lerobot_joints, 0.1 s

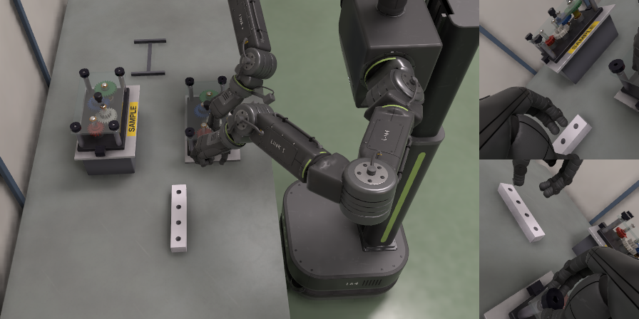R joints 104 8 -110 111 57 -66 93, 444 99 107, 0 0 -100, 93 38 0, 19, tips 12 22 104, 20 54 106, 5 55 105, -8 36 47, -18 35 43. L joints 121 68 -123 127 65 -56 57, 479 237 152, 0 0 -100, -98 18 0, 32, tips 13 -17 105, 20 -61 105, 5 -61 105, -9 -34 55, -18 -33 50. Torso joints 711. Base. Camera 457 999 1173, -3 -60 -80, -100 5 0
{"right_j1.pos": 104.0, "right_j2.pos": 7.7, "right_j3.pos": -109.6, "right_j4.pos": 110.7, "right_j5.pos": 57.1, "right_j6.pos": -65.7, "right_j7.pos": 93.3, "right_grip.pos": 24, "right_thumb_x.pos": 12.4, "right_thumb_y.pos": 22.4, "right_thumb_z.pos": 104.2, "right_index_x.pos": 19.9, "right_index_y.pos": 53.8, "right_index_z.pos": 105.6, "right_middle_x.pos": 5.3, "right_middle_y.pos": 54.6, "right_middle_z.pos": 105.1, "right_ring_x.pos": -8.4, "right_ring_y.pos": 36.0, "right_ring_z.pos": 47.0, "right_little_x.pos": -18.2, "right_little_y.pos": 35.0, "right_little_z.pos": 42.6, "left_j1.pos": 120.8, "left_j2.pos": 68.1, "left_j3.pos": -123.2, "left_j4.pos": 127.3, "left_j5.pos": 65.3, "left_j6.pos": -56.2, "left_j7.pos": 57.3, "left_grip.pos": 40, "left_thumb_x.pos": 12.7, "left_thumb_y.pos": -16.8, "left_thumb_z.pos": 104.6, "left_index_x.pos": 19.8, "left_index_y.pos": -61.4, "left_index_z.pos": 105.4, "left_middle_x.pos": 4.8, "left_middle_y.pos": -61.1, "left_middle_z.pos": 105.4, "left_ring_x.pos": -8.7, "left_ring_y.pos": -34.2, "left_ring_z.pos": 55.3, "left_little_x.pos": -18.1, "left_little_y.pos": -32.8, "left_little_z.pos": 50.1, "t1.pos": 711.1, "forward.pos": 0.0, "left.pos": 0.0, "turn_left.pos": 0.0}

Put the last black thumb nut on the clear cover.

{"right_j1.pos": 103.2, "right_j2.pos": 5.4, "right_j3.pos": -109.4, "right_j4.pos": 109.6, "right_j5.pos": 57.4, "right_j6.pos": -71.0, "right_j7.pos": 100.1, "right_grip.pos": 5, "right_thumb_x.pos": 14.5, "right_thumb_y.pos": 34.4, "right_thumb_z.pos": 101.2, "right_index_x.pos": 19.2, "right_index_y.pos": 47.0, "right_index_z.pos": 103.7, "right_middle_x.pos": 5.0, "right_middle_y.pos": 49.8, "right_middle_z.pos": 103.1, "right_ring_x.pos": -8.5, "right_ring_y.pos": 36.2, "right_ring_z.pos": 47.0, "right_little_x.pos": -17.9, "right_little_y.pos": 35.0, "right_little_z.pos": 42.5, "left_j1.pos": 120.8, "left_j2.pos": 68.0, "left_j3.pos": -123.2, "left_j4.pos": 127.3, "left_j5.pos": 65.3, "left_j6.pos": -56.2, "left_j7.pos": 57.3, "left_grip.pos": 40, "left_thumb_x.pos": 12.8, "left_thumb_y.pos": -16.8, "left_thumb_z.pos": 104.6, "left_index_x.pos": 19.7, "left_index_y.pos": -61.2, "left_index_z.pos": 105.4, "left_middle_x.pos": 4.7, "left_middle_y.pos": -61.1, "left_middle_z.pos": 105.4, "left_ring_x.pos": -8.8, "left_ring_y.pos": -34.2, "left_ring_z.pos": 55.3, "left_little_x.pos": -17.8, "left_little_y.pos": -32.8, "left_little_z.pos": 50.2, "t1.pos": 711.0, "forward.pos": 0.0, "left.pos": -0.1, "turn_left.pos": 0.0}
